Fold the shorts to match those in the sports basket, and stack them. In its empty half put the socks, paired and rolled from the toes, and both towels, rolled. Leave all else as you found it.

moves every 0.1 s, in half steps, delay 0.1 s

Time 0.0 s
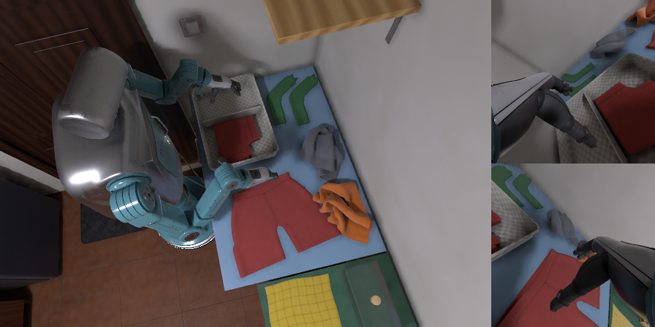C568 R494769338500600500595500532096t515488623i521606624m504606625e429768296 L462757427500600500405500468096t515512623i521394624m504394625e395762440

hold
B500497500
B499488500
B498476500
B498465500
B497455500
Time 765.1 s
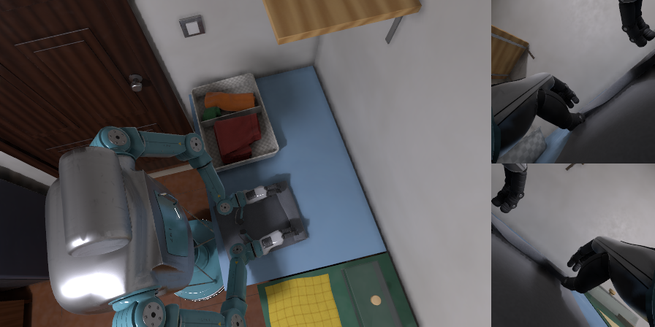C568 R525801293573563525560423520028t515525624i521568625m504568625e470750214 L511801336573564525440577480028t515475625i521432625m504432625e430747370

R504474501487500534500 L504474499489500534500e512466542
R504482501489500534500 L504480499489500534500e510470535
R508488502489500534500 L508486502489500534500e512472527
R510490503489500534500 L510492503489500534500e514472521
R511492504489500534500 L511494504489500534500e518470516
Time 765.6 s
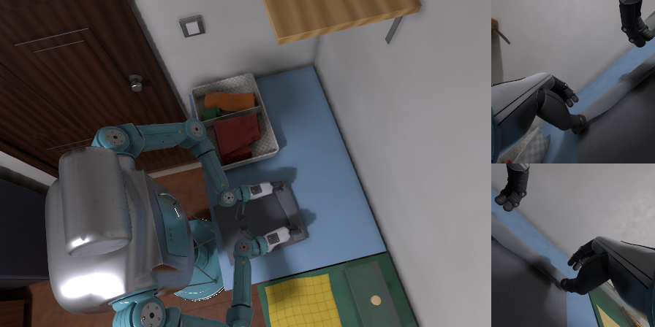C568 R525797293551585516580447527030t515524624i521569625m504569625e476743210 L512797336550585517420553473030t515476625i521431625m504431625e433739379

R513494504488500536500 L513494504489500534500
R517494505488500536500 L517494505487500534500
R518494508489500534500e534466517 L519494506488500536500
R523496507489500534500e534464524 L523496507488500536500
R523498507488500536500e531466527 L525496508489500534500
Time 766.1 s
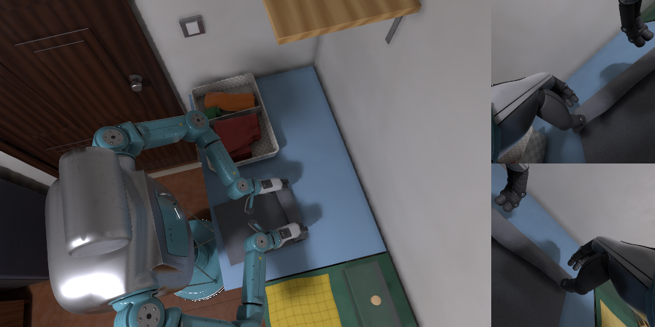C568 R528796295522597507592477531030t515524624i521569625m504569625e485735214 L515796337521597508408523469030t515476625i521431625m504431625e439731380

R525498508488500536500e528468532 L527498509489500534500
R524498510489500534500e526472538 L527498509489500534500
R523498507493500527500e519478533 L523498507489500528500
R517500505496500520500e512484527 L516500503491500520500
R508498502496500511500 L508498502
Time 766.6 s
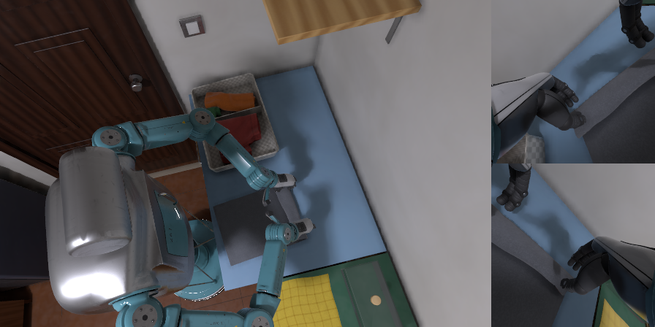C568 R533795296494600498594507532030t515524624i521569625m504569625e490729222 L520795339493600498405493468030t515476625i521431625m504431625e445725376

R502498501
L499500502500500500500
hold
hold
R504508501t500498500i500502500m500502500 L506506502t500502500i500498500m500498500
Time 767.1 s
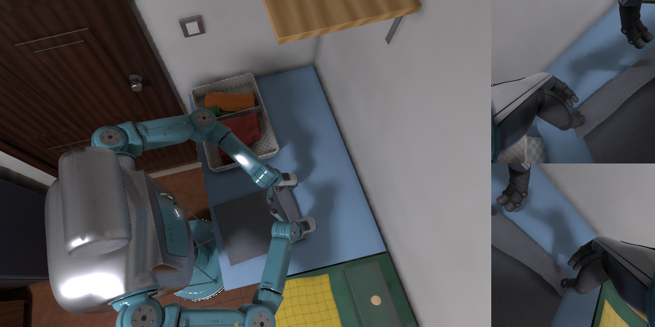C568 R534795296490599496594510532030t515524624i521569625m504569625e490728223 L521795339490599497406490468030t515476625i521431625m504431625e446724376

R508514502 L510514503
R508524502500502500500 L510524503
R506530502 L508532502
R502536501 L504536499
R500536500 L502534501500500500500
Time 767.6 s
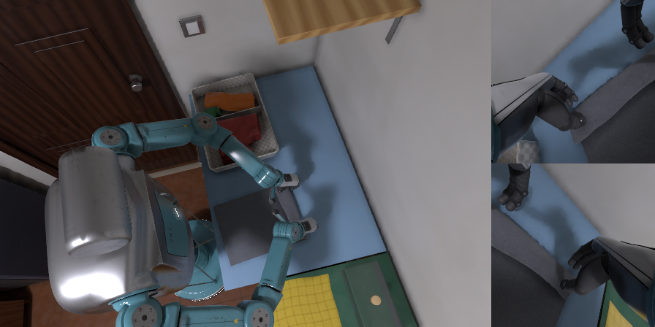C568 R535802297490599496594511531034t515522624i521571625m504571625e489731226 L523802340490599497406490468034t515477624i521429625m504429625e446727372

R500530500 L500530500
R500520500 L500522500
R500512500 L500512500
hold
hold
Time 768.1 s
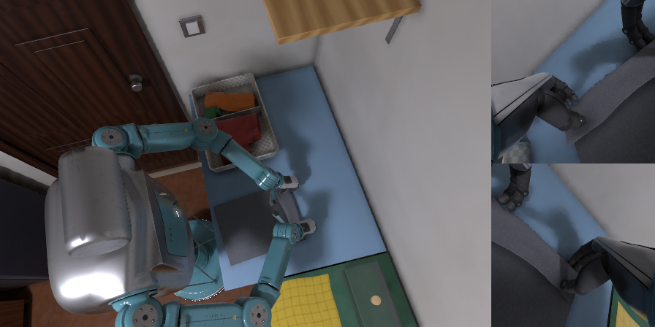C568 R535806297490599496594510531034t515522624i521571625m504571625e488733227 L523806340490599497406490468034t515478624i521429625m504429625e446729370

hold
hold
R500502500 L500502500
L500504500
Rt501501501
R500502500
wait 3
Rt500507499i500496500m500496500 L498502499t500494500i500504500m500504500
R498502499 L496502499
R496502499i500496500m500496500 L496504499i500504500m500504500
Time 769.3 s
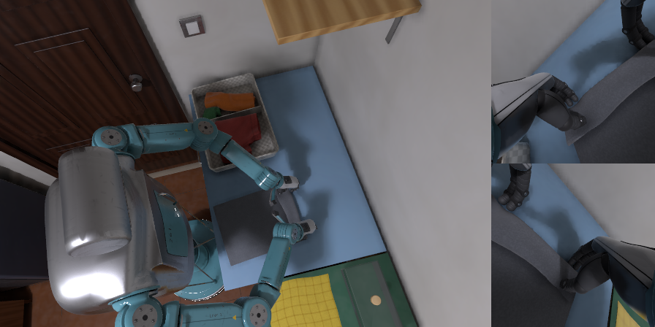C568 R535807297490599496594511531032t515523625i521571625m504571625e488733227 L523806340490599497406490468033t515477625i521429625m504429625e446729370

R496502499t500505500i500496500m500495500 L496504501t501494500i500504500m500505500
R496504499t500504500i500496500 L496504501t501494499i500504500
R496504499t500504500i500495500m500495500 L496504501t501494500i500505500m500505500
R495502496t501505500i500495500m500495500 L496504501t501494499i500505500m500505500
R495502496t501506500i500494500m500495500 L496504501i500505500m500505500
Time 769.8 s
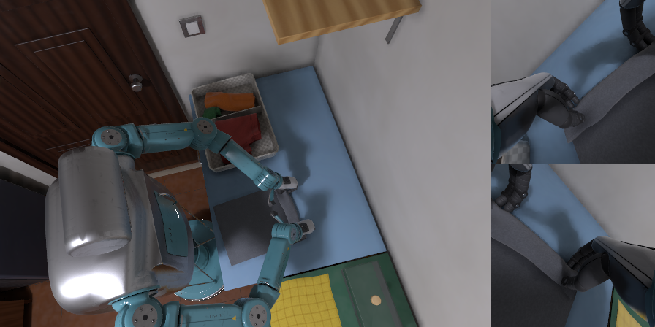C568 R534807297490599496594510531021t514529625i521565626m504564626e488733226 L521806339490599497406490469020t514471625i521436625m504436625e445730371

R495504496i500493500m500494500 L496504501t501494500i500505500m500505500
Rt500507499i500493499m500494499 L496504501i500505500m500505500
R497504497t500507499i500492499m500493499 L496504501t500495500i500506500m500506500
R495504496t500502499i500492499m500493499 L496504501t500493500i500506500m500506500
R495504496500500500500i500492499m500493499 L494504500t500493499i500506499m500507499
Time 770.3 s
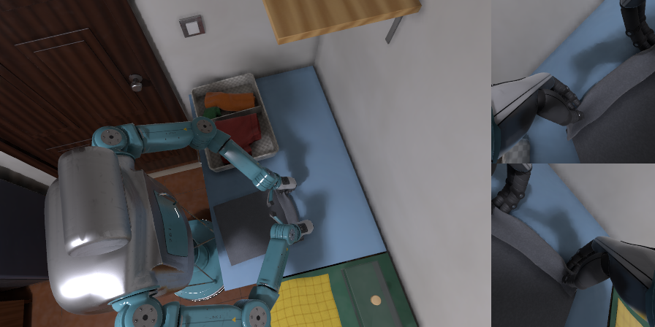C568 R533806296490599497594510531012t515533625i522560626m504559627e487734225 L520806339490599497406490468009t515467625i521443626m504443626e445730371

R495504496i500497499m500492499 L494504500t500492499i500507499m500507499
Rm500492499 Lt500498499i500507499m500507499
R499502497t500502499m500491498 Lm500508499
Rt500506498i499494498m500495497 Lt500489497i499507498m501505498
R501504498t501516495i499488496m500493495 Lt501478493i498511495m501507496
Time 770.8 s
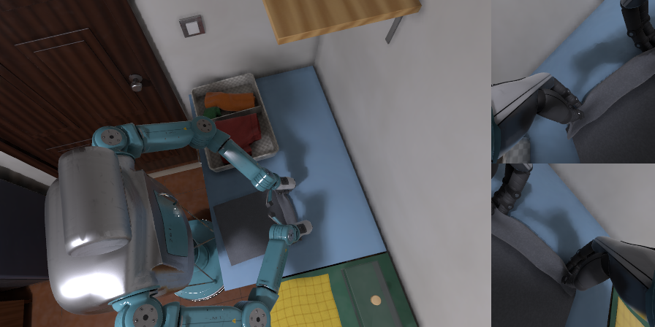C568 R532806296490599497594510531010t516530625i522557626m504554628e487734225 L520806338490599497406490469004t516467626i522448626m504449627e444730372

Rt502526491i498483493m501490494 Lt503468488i498517492m501509494
Rt502528489i498482492m501489494 Lt503467486i498518491m501511493
Rt502526490 Lt503469487m501511494
hold
L499504502
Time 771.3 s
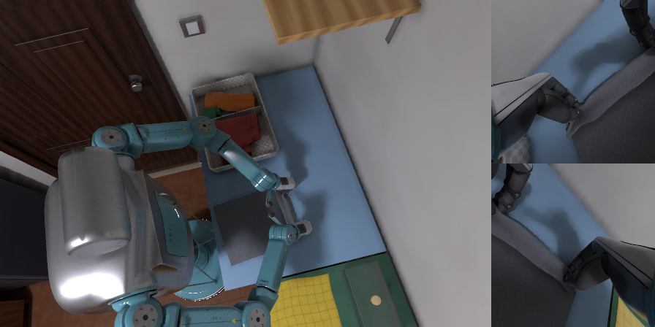C568 R532806296490599497594510532004t515534624i516553625m504553626e487734225 L519806338490599497406490469001t515463625i520448626m505447626e444730372

hold
hold
R501498498502500494500 L499500502502500494500
R501494498504500487500t503525490 L499496502504500489500
R503488499507500479500 L497490503508500482500
R503484497508502475500 L497486503510498474500
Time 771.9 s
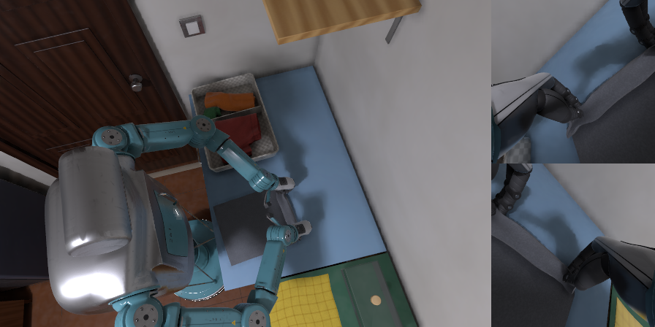C568 R532805296499600500595501532004t515535624i517553625m504553626e486735222 L519805339498600499405498469001t515463625i521448626m506447627e443731374

R501482496509502473500 L497484501509498471500
R499484497509500471500 L496486501509500471500
R496488499509500471500 L496488499509500471500
R494492498509500471500i503483493 L494492500509500471500
R494492498509500471500m501488494 L494490498509500471500
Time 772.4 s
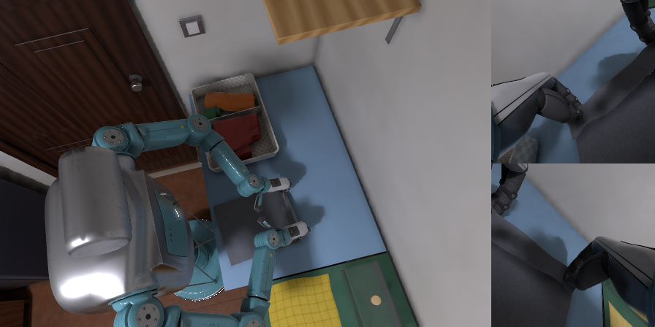C568 R533801296523597508592475530003t516536623i517554625m504554627e482739216 L519801339523597508408524469000t515463625i521448626m506447627e437735377

R494492498509500471500e483518486 L492492498509500471500e487516502
R492492498509500471500i502482492e483518488 L490494499509500471500
R492496498509500471500t502524490e480520491 L490496497509500471500
R490496497509500471500e477520495 L489496496509500471500
R489498496509500471500e476520496 L487496496509500471500
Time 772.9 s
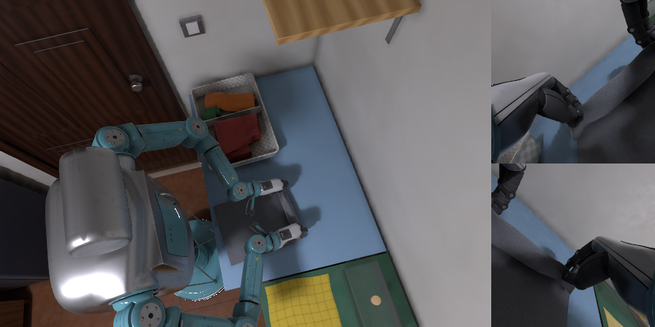C568 R532799295547587516582450527003t519535624i525553625m505554627e477744213 L518799338547587516418550472000t515462625i521447626m506446627e433740377

R489498496509500471500t499525490e477522499 L487498496509500471500
R489500496509500471500e479520502 L487500496509500471500
R490500497508500475500 L489500496507500477500
R492500499505500483500m500487493 L490500497505500483500
R496502499503500490500
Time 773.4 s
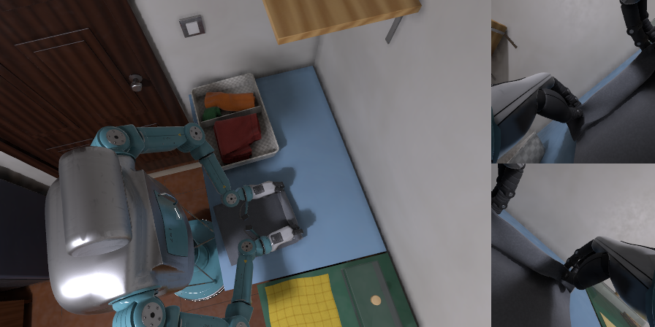C568 R530798295564574522570432523003t519536624i526553625m505554627e472748213 L515798338564574521430567476000t515462625i521447626m506446627e430744374

R498502499
hold
hold
R494500498500500494500 L494500498504500495500
R489500496502500488500 L487500494506500489500
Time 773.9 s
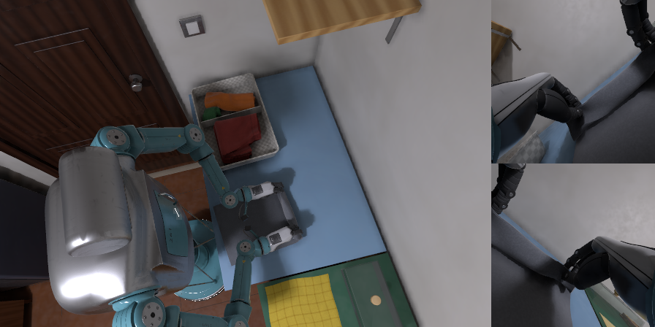C568 R529798295566572522568430522002t519536624i526553625m505554627e471749213 L515798337566572522432569477000t515462625i521447626m506446627e430745373

R481502494505500483500 L480502491506498481500
R477500493507500479500 L476502490507498477500
R473502493505500483500 L474504490506500481500
R475504494504500489500 L475504492504500489500
R477508493502500494500 L477506495502500494500
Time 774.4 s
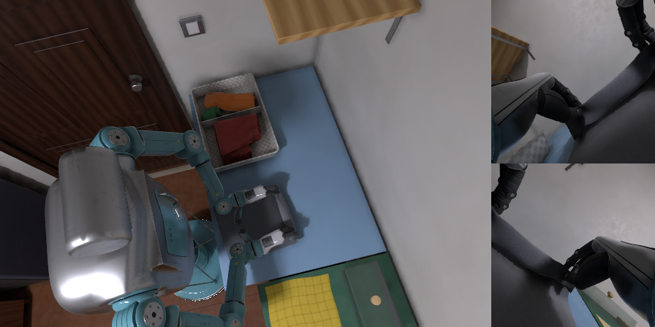C568 R524798293576560525557420519002t519536624i526553625m505554627e468752213 L510798335576560526443580481000t515462625i521447626m506446627e427749370

R479512493 L475512492
R479514493 L477514493
R481514494 L479514493
R483516495 L479516493
R483516495 L481516494e497506491
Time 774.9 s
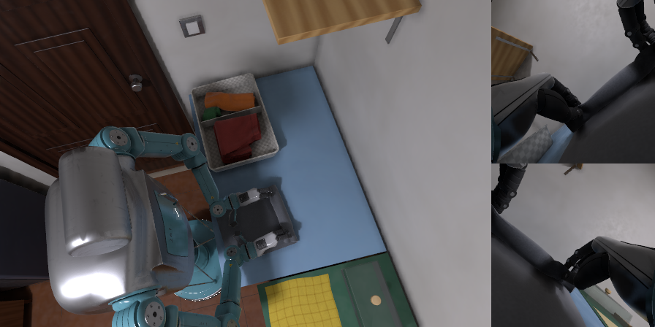C568 R518801291577559526556419519002t519536624i526553625m505554627e464754213 L503802333577559526444581481000t515462625i521447626m506446627e423752368

R485514495 L485514495e501504492
R489512496 L490510497
L494508498
hold
hold
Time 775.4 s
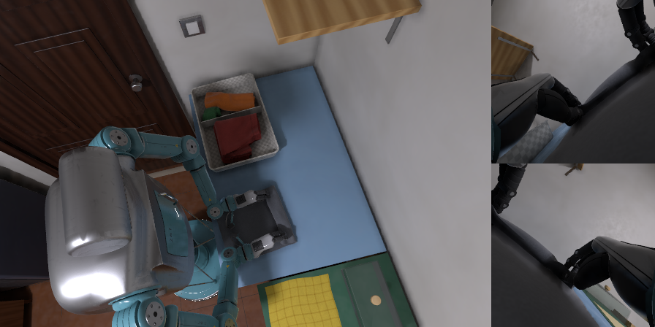C568 R516804291577559526556419519002t519536624i526553625m505554627e462755213 L501804332577559526445581481000t515462625i521447626m506446627e423753367

hold
R500498500t499522492i494486494m500489494 L500498500t502475489i498517492m499511493
Rt498511496i495495497m500498496 L500496500t501488495i499506496m499502496
R501496498t497498500i497505499m499507498 L500496500t500503499i499490501m499493498
R500496500t497493501i499510500m500510499 L500496500t499509500i496487501m500491499
R500496500t497492501i498510500m500509499 L500496500t499511500i498489499m500492499
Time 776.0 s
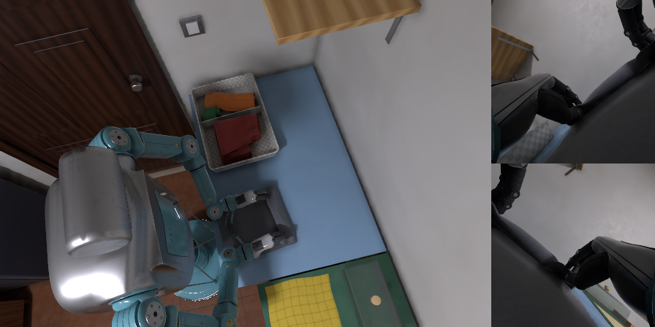C568 R516803290577559525556419519007t517536623i522557625m504559626e462755213 L501803332577559526444581481005t516462624i522442626m504441626e423753367

R500496500t498493501 L500496500
R496496499t500497500i499503500m500502500 L496496499t500503500i499499499m500498500
R492496498t501500500i500499500m500499500 L492496498
R489498496t500501500i500499500 L489498496t500499500m500501500
R489498496m500499500 L489498496
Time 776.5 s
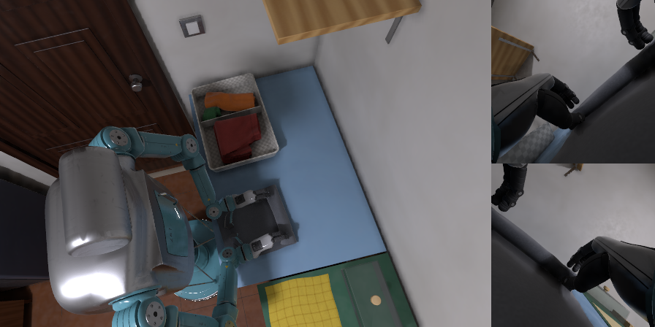C568 R515802290577559525556419519021t515529624i521565626m504565625e462755212 L500802332577559526444581481021t515472624i521435625m504435626e423752368

R489498496 L489498496
R489498496e504498495 L489498496
hold
hold
R500500500
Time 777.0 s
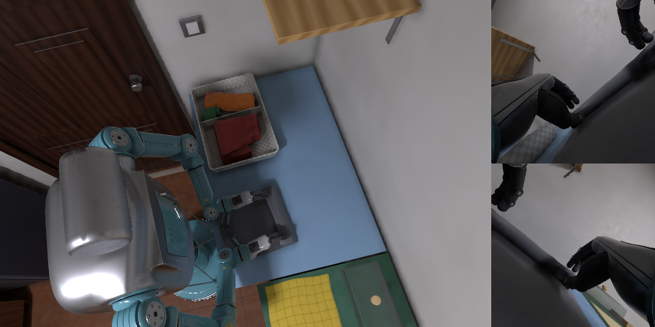C568 R513802289577559525556419519020t515529624i521564625m504564625e462755211 L497802331577559526444581481020t515471624i521436625m504436625e422753368

L500500500
hold
R500498500499500502500t500496500i500504500m500504500 L500498500499500502500t500505500i500495500m500495500
R498492499498500508500t500491500i500509500m500509500 L500490500498500508500t500509500i500491500m500491500
R498482499495500515500 L500482500495500515500
